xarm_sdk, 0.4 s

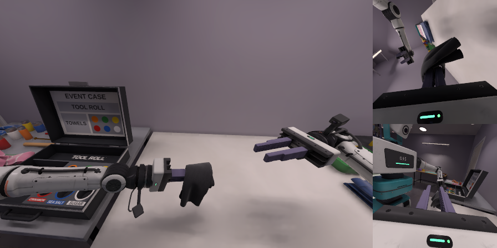R 456 -137 1152, -43 90 0, 90 43 0, 28. L 444 28 1029, 41 -88 -24, 12 32 -94, 4. Base. Head 12 30. Camera 158 19 1392, 85 18 -50, 21 -98 0
right.set_servo_cartesian([455.7, -137.0, 1152.3, -145.7, -89.9, 80.9])
right.set_gripper_position(186)
left.set_servo_cartesian([444.2, 27.5, 1028.9, -104.4, 13.7, -158.5])
left.set_gripper_position(27)
base.move(0.0, 0.0, 0.0)
head.move(12.0, 30.0)

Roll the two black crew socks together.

right.set_servo_cartesian([455.8, -137.1, 1152.3, -151.9, -89.9, 87.1])
left.set_servo_cartesian([442.7, 26.4, 1022.0, -103.9, -2.2, -154.6])
left.set_gripper_position(3)
